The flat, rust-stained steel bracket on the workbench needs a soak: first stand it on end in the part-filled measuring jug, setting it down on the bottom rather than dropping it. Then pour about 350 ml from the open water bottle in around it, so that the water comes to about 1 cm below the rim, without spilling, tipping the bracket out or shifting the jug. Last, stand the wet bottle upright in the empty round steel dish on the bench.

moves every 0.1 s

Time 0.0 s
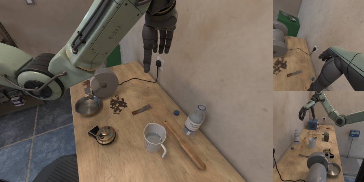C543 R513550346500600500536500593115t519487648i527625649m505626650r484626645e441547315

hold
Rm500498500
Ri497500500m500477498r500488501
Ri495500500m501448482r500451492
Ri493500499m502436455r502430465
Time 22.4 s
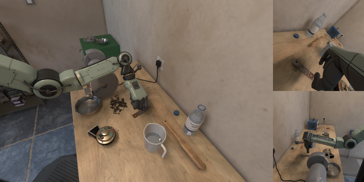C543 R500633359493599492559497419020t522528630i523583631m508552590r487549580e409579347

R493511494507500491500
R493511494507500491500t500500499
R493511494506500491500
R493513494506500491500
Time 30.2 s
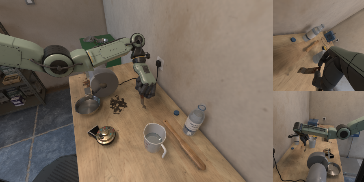C543 R507611361474594478561498421010t523535629i524574631m508554578r487551569e424558355

R503476482500496500500
R504474478500495500500
R504473474499494501500
R505473471499493500500
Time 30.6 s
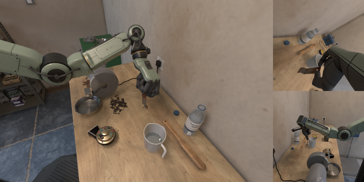C543 R509599350476594475567498426010t523535629i524574631m508554578r487551569e423563350

R505474470500492500500
R506474469500493500500t499503498i501494497
R506474468499494500500
R506475468499494500500
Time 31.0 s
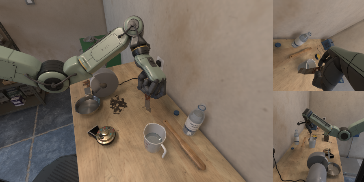C543 R511588336479594473575497434010t522535629i524574631m508554578r487551569e423567343

R506476468500494500500
R506476467500495500500
R506477466500496500500
R506479466499496500500
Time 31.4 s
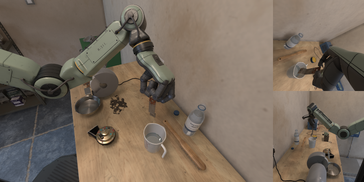C543 R514578321481594472580498440010t522535629i524574631m508554578r487551569e426567335

R506485467499497500500
R506494470500498500500
R504507480
R501519492
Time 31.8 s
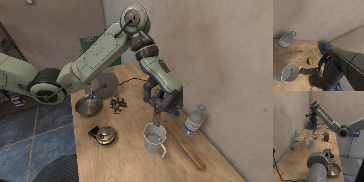C543 R516578310482594471581498442010t522535629i524574631m508554578r487551569e427567329

R500523499
R500519501499499500500
R499511501
hold
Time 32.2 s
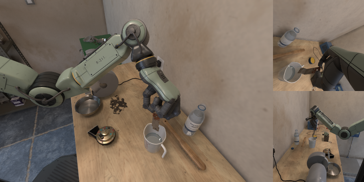C543 R516585311482594470582497443010t522535629i524574631m508554578r487551569e424570328

hold
hold
R500510500
R500520500
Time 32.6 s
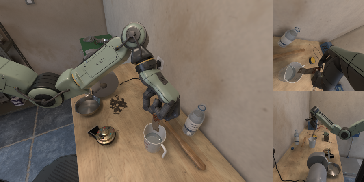C543 R516588310482594470582497443010t522535629i524574631m508554578r487551569e424571328

R499527499
R500531499
R499536500
R499536500
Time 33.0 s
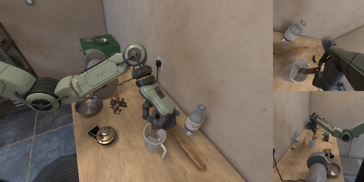C543 R516602310482594470582498442010t522535629i524574631m508554578r487551569e420575327

R500536501
R500534500
R500530500
R500525500
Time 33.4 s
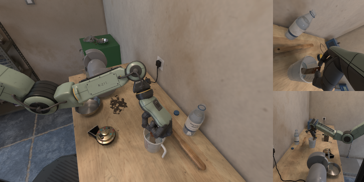C543 R516617310482594470582498442010t522535629i524574631m508554578r487551569e416578326

R500518500
R499512500
R499506500
hold
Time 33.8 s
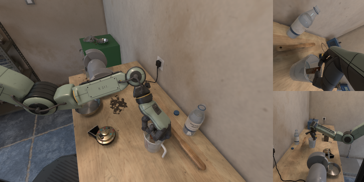C543 R516621310482594470582497442010t522535629i524574631m508554578r487551569e415579326

R499501501501500500500
hold
R500501500
hold
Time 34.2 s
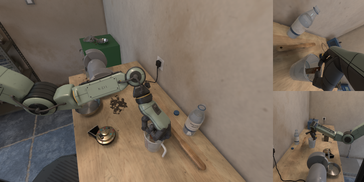C543 R516621310482594471582498442010t522535629i524574631m508554578r487551569e415579326

hold
hold
hold
hold
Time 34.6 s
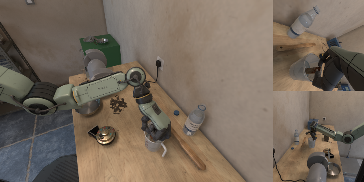C543 R516621310482594471582498442010t522535629i524574631m508554578r487551569e415579326

hold
hold
hold
hold
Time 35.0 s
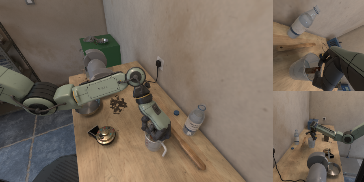C543 R516622310482594471582498442010t522535629i524574631m508554578r487551569e415579326

Ri501495498
R500499500t500501499i500497499
Rt500499500i499500500
R500498500i500501500
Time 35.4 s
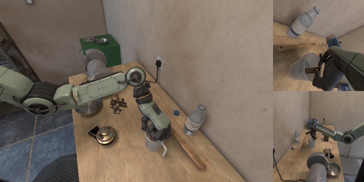C543 R516621310482594471582498442010t522535629i524574631m508554578r487551569e415579326

Rt500499500
R500498500t500498500i500503500m500500501r500500501
R500498500t500495500i499506499m500499506r500498505
R500498500t500494500i499507499m500499508r500499506
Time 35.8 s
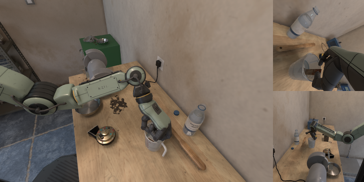C543 R516621310482594471582498442016t522531629i523579631m508553581r487550572e415579326

Rt500497500m500499508r500499507
Rm500500506r500499505
Rr500499504
R500498500
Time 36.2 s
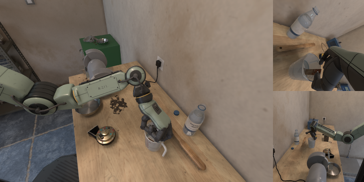C543 R516620310482594471582498442019t522529629i523583630m508552589r487548579e415579326

R500489500
R500479500
R504473502503501497500
R509473503506503493500t501499500i500502500
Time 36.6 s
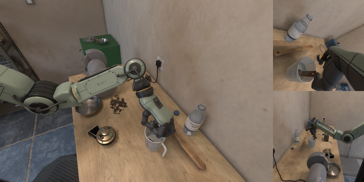C543 R518611311485595474581497441019t522529629i523583630m508552589r487548579e417578326

R513476504508504490500t500495500i499506500
R514480505510505489500t499492503i498509503
R514484504511505488500t495490509i497509508
R513486504511505487500t496490514i498507512
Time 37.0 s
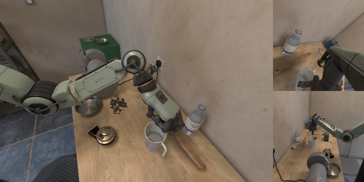C543 R525603313501599489575492435034t519519635i520593636m508552589r487548579e418577325

R512488504511505487500t499490515i499507515
R511488504511505487500t503491510i499511511
R511489503510505488500t503489505i500508505
R512489503510505487500t503489502i500512502
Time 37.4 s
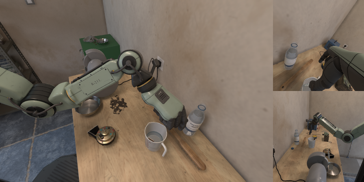C543 R531598316520598505568489428053t521506648i519605649m508552589r487548579e417579323

R511491504511505487500t502489501i500512501
R511491504511505487500t501488500i500511500
R511491504511505487500t497491500i500508500
R511491504511505487500
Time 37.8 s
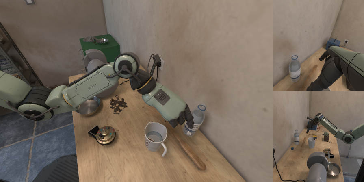C543 R537593318540590518560489421075t521492649i519619650m508552589r487548579e414581321

R511492504511505488500
R512492505511505488500
R512491505511505487500
R512491505510505487500
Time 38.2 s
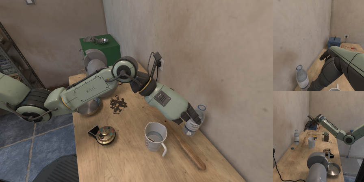C543 R543589321558577528552493415076t519492649i519621649m508552589r487548579e412582321

R514491506510505487500
R515491507511505487500
R515491506510504488500
R515491506509504489500
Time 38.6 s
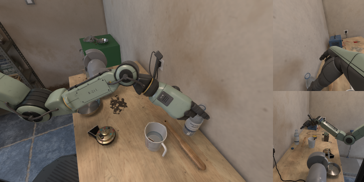C543 R550584323573559534545497411075t519492649i519621649m508552589r487548579e412583321

R514491506508504491500
R511493505506503493500
R506495503503502496500
hold
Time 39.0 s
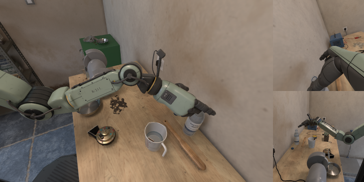C543 R555581326579550535541500409075t519492649i519621649m508552589r487548579e413581322

R500500499500500499500
hold
hold
hold
Rt500499499i501501500m499500505r500500502
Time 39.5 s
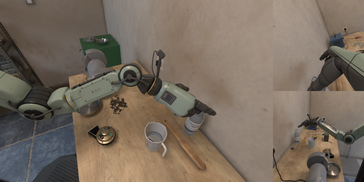C543 R555581325579550536541500409075t519492649i519621649m508552589r487548579e413581322

Rt500498499i504502500m499503524r500498515
Rt500496499i506503500m497527549r498512545
Rt500496499i506503499m497564552r497546562
Ri504502500m499561534r496574547
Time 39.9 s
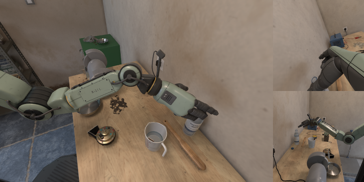C543 R555581325579550536541500409101t519488648i526623650m505595647r484574638e413581322

Rt500499500i502501500m500540510r499564519
Rm500519500
Rr501513498
hold
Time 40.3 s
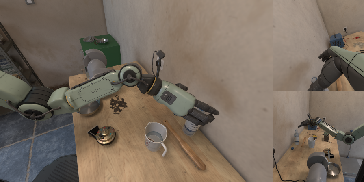C543 R555581325579550536541500409115t519487648i527625649m505624650r484625645e413581322

R500503500m500502500e500504500
R500510500e500510500
R500517500e500517500
R500522501e500521500
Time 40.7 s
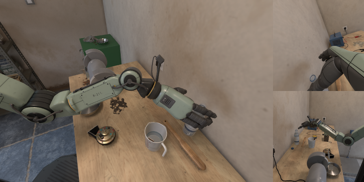C543 R555587325579550536541500409115t519487648i527625649m505625650r484626645e413586322

R499526501e499523500
R499525500e499522500
R500522500e500520500
R500519500e501519500
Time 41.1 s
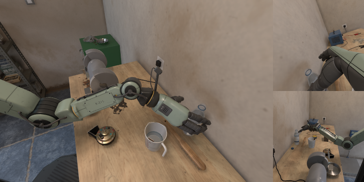C543 R555598325579550535541500409115t519487648i527625649m505625650r484626645e413595322

R500519500e500519500
R500519500e500519500
R500518500e501519500
R500517500e501520500
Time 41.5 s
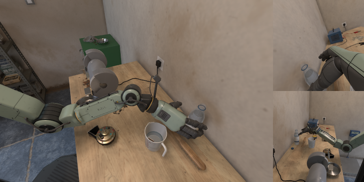C543 R555606325579550536541500409115t519487648i527625649m505625650r484626645e413604322

R499519500e500521500
R499519500e500520500
R500515500e501518500
R500507500e502512500
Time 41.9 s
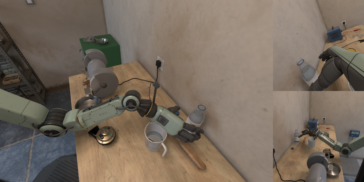C543 R555614325579550536541500409115t519487648i527625649m505625650r484626645e413613322

hold
hold
hold
R500501500
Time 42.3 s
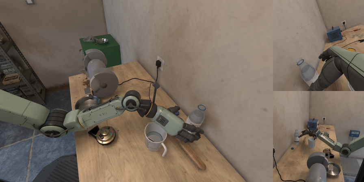C543 R555613325579550536541500409115t519487648i527625649m505625650r484626645e413614322

Rt500503501m500499500r500499500
R505503502t500508501i500497501m500496500r500496500
R512507506500501500500t500511501i500493501m500492500r500492500
R517510509500502500500t500511500i500490500m500490500r500490500
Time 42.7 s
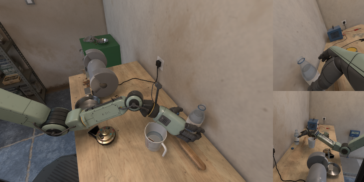C543 R558616327579550535540500408103t519497649i527619651m505620650r484620645e415612323

R519510510500502500500t500510500i500490500m500489500r500490500
R519511510t500510500i500491500m500489500r500490500
R519510510500501500500t500505500i500490500m500489500r500489500
R520509509t500504500i500496500m500495500r500495500
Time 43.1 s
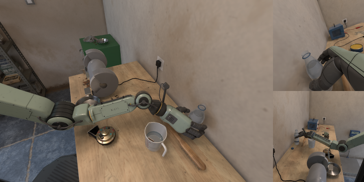C543 R567620331580550533538500408080t520507649i527606650m505606650r484607645e422605326

R521508509500501500500t500502500i500497500m500496500r500495500
R519508509t500504500i500496500m500495500r500495500
R517507508r500495500
R511504505t500504500i500496500m500495500r500495500
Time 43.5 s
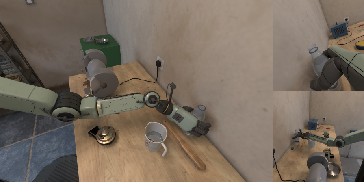C543 R576624335580550533538500407072t520511649i527602650m505601650r484602645e431594329

Rt500504500i500496500m500495500r500495500
R500500500t500504500i500496500m500495500r500495500
Rt500504500i500495500m500495500r500495500
Rt500504500i500495500m500495500r500495500
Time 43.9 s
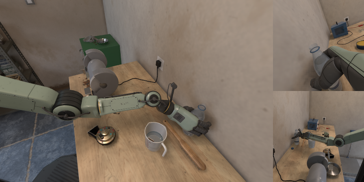C543 R576624335580550533538500407061t520515649i527597650m505595650r484595645e432592329

Rt500504500i500495500m500495500r500495500
Rt500504500i500495500m500495500r500495500
Rt500504500i500495500m500495500r500495500
Rt500504500i500495500m500495500r500495500
